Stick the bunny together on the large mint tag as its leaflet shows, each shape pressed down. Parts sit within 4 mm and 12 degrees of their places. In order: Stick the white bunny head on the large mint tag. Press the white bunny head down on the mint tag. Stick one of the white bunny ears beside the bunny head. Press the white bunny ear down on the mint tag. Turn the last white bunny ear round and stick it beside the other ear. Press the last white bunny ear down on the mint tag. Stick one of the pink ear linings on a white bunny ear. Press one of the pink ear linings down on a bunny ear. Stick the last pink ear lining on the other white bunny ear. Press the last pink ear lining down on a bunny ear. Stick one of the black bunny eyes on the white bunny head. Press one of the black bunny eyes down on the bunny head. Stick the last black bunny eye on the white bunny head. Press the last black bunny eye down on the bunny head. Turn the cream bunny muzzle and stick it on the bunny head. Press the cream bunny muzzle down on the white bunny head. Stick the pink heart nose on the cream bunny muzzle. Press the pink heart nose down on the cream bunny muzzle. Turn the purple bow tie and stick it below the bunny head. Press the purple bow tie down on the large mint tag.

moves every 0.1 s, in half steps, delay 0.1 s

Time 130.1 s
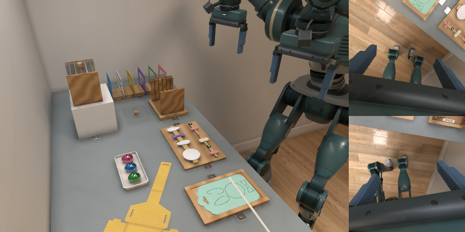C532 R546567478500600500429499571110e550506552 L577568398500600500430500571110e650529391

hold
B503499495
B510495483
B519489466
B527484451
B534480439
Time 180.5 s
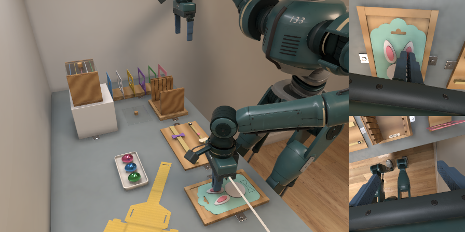C532 R510567518500600500461500592110e542507586 L532635380500600500478500598004e603558369

L490472559500496500500
L485482578500496500500
L482492592500494500500
L482498599500494500500e454496524
L484502605500494500500e445492530
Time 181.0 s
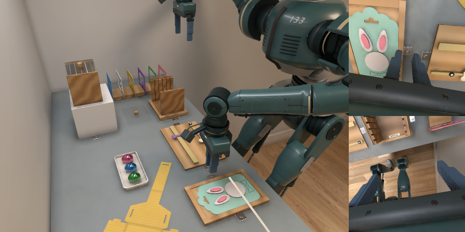C532 R510567518500600500461499592110e542507586 L529630396499600500475500597021e598556371

Re500502500 L482500606500494500500e444498535
L481500604500494500500e443508541
L481498604502494499500e442504544
Re501504502 L481502604502494499500
L481500604500494500500
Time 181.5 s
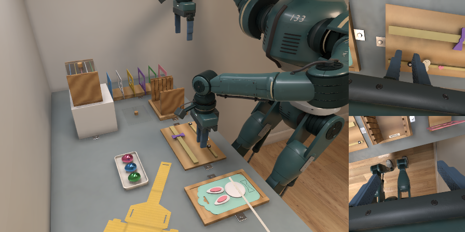C532 R510566518500600500462499592110e542506586 L524630424500600500470500595021e583556381

L480496607501494502500
L484502605501494502500
L483502593500494500500
L485506585500494500500
L488510567
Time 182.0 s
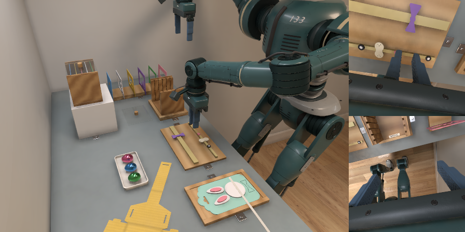C532 R510567518500600501461499592110e542506586 L520630449500600500465500594021e569557397

L492512550501498502500
L495510527
hold
hold
hold
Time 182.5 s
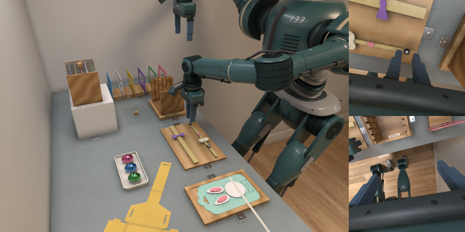C532 R510567518500600500461499592110e542506586 L517632463499600500462500593021e564559406

hold
L497510499
L497518499
L498522501
L500518500
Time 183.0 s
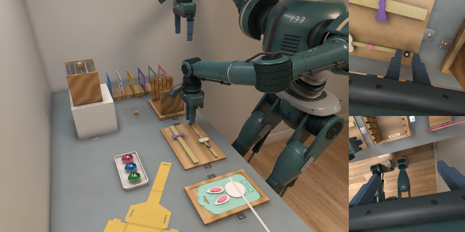C532 R510567518500600500461500592110e542506586 L517634462499600500462500593021e564560406

L500512500
L500508500
hold
L500502500
hold
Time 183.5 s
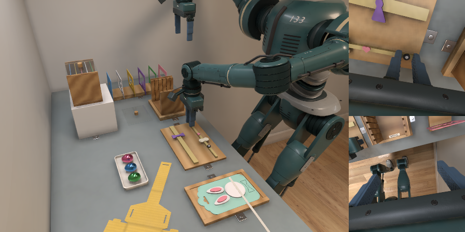C532 R510567518500600500461500592110e542506586 L517637462499600500462500593021e564562407

hold
L500500500500500500488
hold
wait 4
L500490500
L501476497
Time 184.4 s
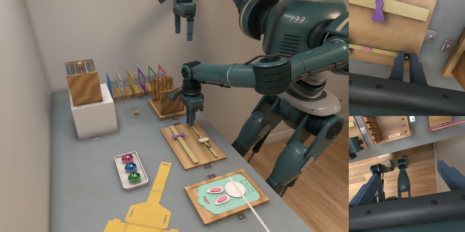C532 R510567518500600500461500592110e542506586 L517637462499600500462500593012e564562407

L505466482
L513468461
L520476435
L528488414
L531498403
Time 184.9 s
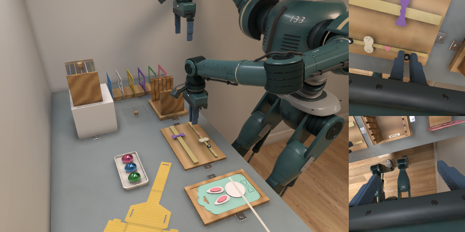C532 R510567518500600500461500592110e542506586 L520630452499600500462499593012e568558399

L532500397
L532500397499498498500
L533502399
L533502399
L534500396
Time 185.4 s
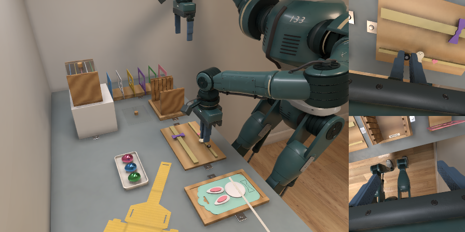C532 R510567518500600500461500592110e542506586 L529630425499600500461500592012e584556381

L532500397
L533502399
L533500399
L532500397e561492473
L531502403e555494479
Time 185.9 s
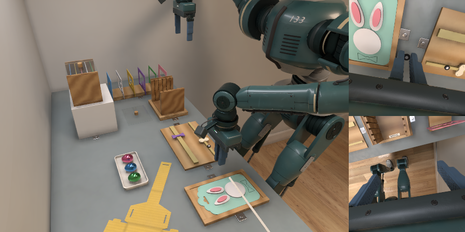C532 R510567518500600500461500592110e542506586 L537630398500600500461500592012e603556369

L529508411e549496483
L522516427e534506490
L515522445e520508494
L510522468
L505512485
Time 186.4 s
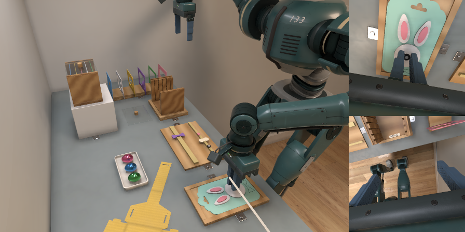C532 R510567518500600500461500592110e542506586 L543634379500600500462500592012e614556365

hold
hold
L499508503
L500514504
L500516504
L501512502
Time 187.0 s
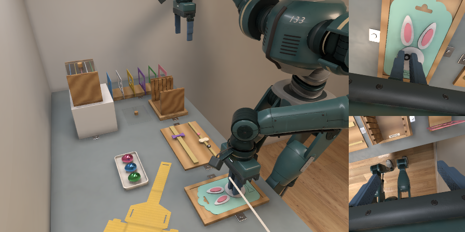C532 R510567518500600500461500592110e542506586 L544636378500600500461500592012e614557365

L500508500
L499504498
hold
hold
hold
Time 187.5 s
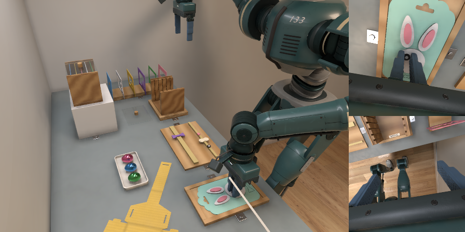C532 R510567518500600500461499592110e542506586 L544638378500600500461500592012e614557366

L501500502500500500506
hold
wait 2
L499498498
L500492500
L500488500
